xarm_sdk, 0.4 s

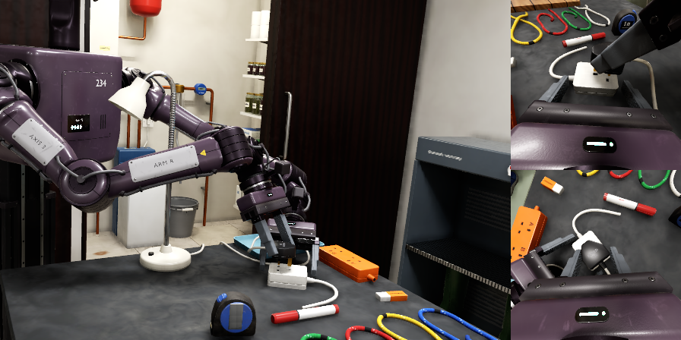R 648 24 78, 53 -11 -84, -21 -98 0, 51. L 657 55 27, 33 -83 -45, -93 -37 0, 98. Camera 1023 -907 429, -42 89 -19, 89 44 8
right.set_servo_cartesian([647.9, 23.7, 78.5, -179.8, -33.1, -12.2])
right.set_gripper_position(394)
left.set_servo_cartesian([657.4, 55.0, 26.8, 179.9, -63.0, -68.2])
left.set_gripper_position(759)

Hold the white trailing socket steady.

right.set_servo_cartesian([647.4, 24.4, 76.9, -179.8, -33.1, -12.2])
right.set_gripper_position(320)
left.set_servo_cartesian([658.4, 51.5, 22.0, 179.7, -63.0, -68.1])
